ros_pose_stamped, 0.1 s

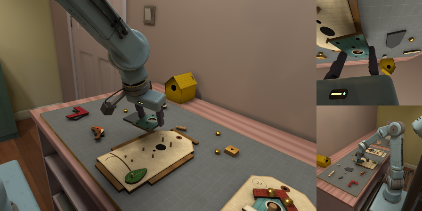R 466 -72 76, 33 7 -94, -19 98 0, 57. Base. Camera 132 -457 332, 65 64 -40, 72 -69 7
pose: {position: {x: 0.4658, y: -0.0724, z: 0.0762}, orientation: {x: -0.093, y: 0.981, z: 0.018, w: 0.168}}
gripper: {position: 0.0567}
base: {forward: 0.0000, left: 0.0000, turn_left: 0.000}

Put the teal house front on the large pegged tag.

pose: {position: {x: 0.4529, y: -0.1127, z: 0.0752}, orientation: {x: -0.033, y: 0.985, z: 0.008, w: 0.169}}
gripper: {position: 0.0473}
base: {forward: 0.0000, left: -0.0001, turn_left: 0.000}
